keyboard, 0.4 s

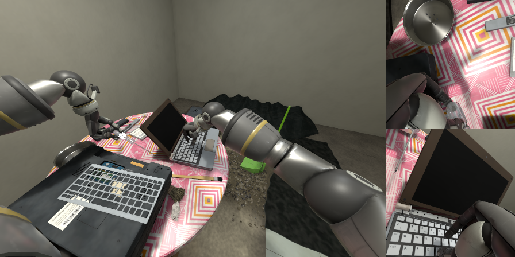R -13 386 404, 0 100 0, -70 0 71, 7, tips 13 25 105, 13 53 106, 6 37 62, -8 34 55, -18 33 50. L -283 315 371, 73 67 14, 62 -73 28, 7, tips 13 -25 104, 13 -51 105, 5 -38 52, -9 -36 47, -18 -35 43. Camera 461, 0 61 79, 100 0 0

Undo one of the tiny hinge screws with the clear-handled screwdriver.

R> x1 L> d8 f50 w43 k3 e3 l13 x7
